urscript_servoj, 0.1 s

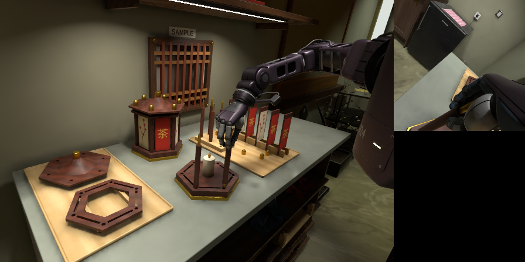R joints 97 83 -113 132 89 -39 -15, 360 -195 178, 2 4 -100, 50 86 4, 8, tips 13 28 104, 21 49 105, 5 48 105, -8 35 48, -18 34 44. Torso joints 769. Base. Camera 293 394 446, 25 -89 -37, -96 -29 6
servoj([1.6853, 1.4461, -1.9758, 2.3030, 1.5572, -0.6778, -0.2665])
rq_move(230)
set_thumb([0.013, 0.028, 0.104])
set_index([0.021, 0.049, 0.105])
set_middle([0.005, 0.048, 0.105])
set_ring([-0.008, 0.035, 0.048])
set_little([-0.018, 0.034, 0.044])
set_torso([0.769])
set_base([0.000, 0.000, 0.0000])

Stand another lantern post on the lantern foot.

servoj([1.6754, 1.4434, -1.9808, 2.3005, 1.5460, -0.6674, -0.2655])
rq_move(255)
set_thumb([0.015, 0.042, 0.100])
set_index([0.019, 0.042, 0.103])
set_middle([0.005, 0.041, 0.102])
set_ring([-0.008, 0.034, 0.048])
set_base([0.000, 0.000, 0.0003])
